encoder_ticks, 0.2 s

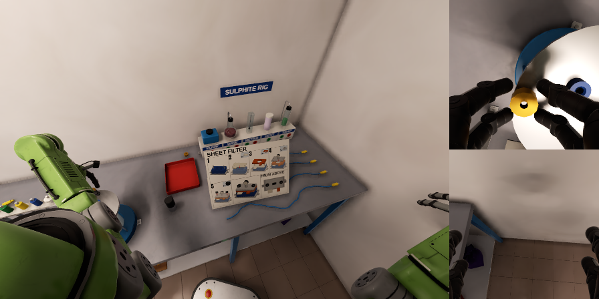R joints 49 -2 71 69 130 129 -132, 424 -611 1120, 33 -47 -82, -82 -57 0, 126, tips 18 -74 147, 18 74 147, -18 74 147, -18 -74 147. L joints 60 8 76 29 118 150 101, 323 623 1011, 0 0 -100, -72 -69 0, 24, tips 19 20 147, 18 -20 147, -18 -20 147, -18 20 146. Torso joints 734. Base. Camera 112 18 1584, 69 15 -70, 21 -98 0
2602,2021,2853,2838,3525,3519,545,126,18,-74,147,18,74,147,-18,74,147,-18,-74,147,2736,2143,2916,2378,3391,3758,3202,24,19,20,147,18,-20,147,-18,-20,147,-18,20,146,734,0,0,2048

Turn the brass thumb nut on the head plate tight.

2602,2022,2854,2837,3524,3520,544,126,18,-74,147,18,74,147,-18,74,147,-18,-74,147,2737,2143,2911,2386,3384,3766,3536,24,19,21,147,18,-20,147,-18,-20,147,-18,20,146,734,0,0,2048
